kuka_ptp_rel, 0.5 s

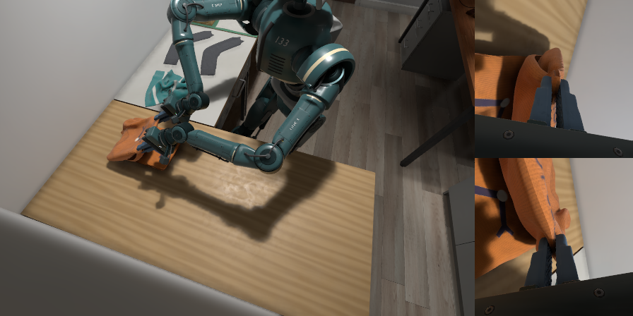R joints 103 0 -131 92 -129 83 -128, 566 -75 921, 75 -41 -52, 38 -37 85, 7. L joints 65 25 -77 80 -147 38 124, 667 31 917, 75 -40 -53, 40 -37 84, 7. Torso joints 388. Base. Camera 569 614 1673, -24 -44 -87, -89 46 1

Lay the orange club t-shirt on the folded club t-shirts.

R: PTP_REL {A1 -2.39, A2 -1.86, A3 0.37, A4 -0.35, A5 0.27, A6 0.52, A7 2.24}
R: GRIP(5.7)
L: PTP_REL {A1 -2.26, A2 2.67, A3 -0.19, A4 3.09, A5 -1.03, A6 0.69, A7 -0.04}
L: GRIP(5.1)
